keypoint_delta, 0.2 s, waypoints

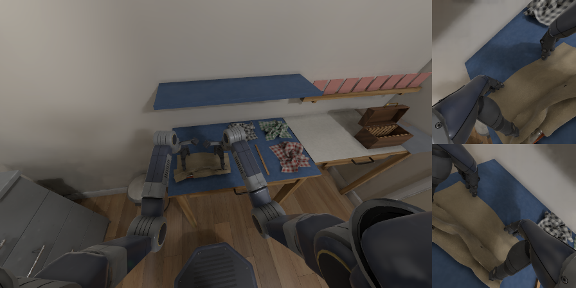R 18 614 432, -2 97 -24, -28 23 93, 96, tips 15 -9 124, 21 103 125, 4 105 125, -13 105 122, -28 103 103. L -154 614 427, 9 97 -23, 1 -23 -97, 96, tips 15 9 124, 21 -102 125, 4 -106 125, -13 -105 122, -28 -103 103. Base. Head -9 49. Camera 1443, 0 75 66, 100 0 0

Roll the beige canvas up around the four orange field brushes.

R500503503493504521507495475t500515501i500487501m500488500r500490500l500493504 L499503503500504521500495475t500486501i500509500m500511500r500510500l500509504 B500500500 E499500
